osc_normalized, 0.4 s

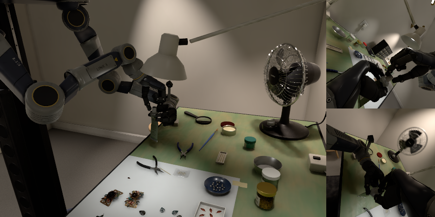R 417 174 193, 0 -4 -100, 64 76 -3, 11, tips 16 28 124, 15 64 125, 7 44 75, -10 42 67, -21 40 60. L 419 175 153, -37 -93 5, -93 37 0, 26, tips 16 -25 124, 24 -66 125, 6 -65 125, -10 -43 56, -22 -42 51. Camera 811 -621 518, -38 85 -35, 92 40 -4

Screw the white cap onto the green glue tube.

[0.003, 0.003, -0.006, 0.000, 0.000, 0.000, 1.00, -0.061, 0.055, 0.001, 0.065, -0.057, 0.001, 0.000, 0.000, 0.000, 0.000, 0.000, 0.000, 0.000, 0.000, 0.000, 0.000, 0.000, 0.000, 0.000, 0.000, 0.000, 0.77, 0.000, 0.000, 0.000, 0.000, 0.000, 0.000, 0.000, 0.000, 0.000, 0.000, 0.000, 0.000, 0.000, 0.000, 0.000]
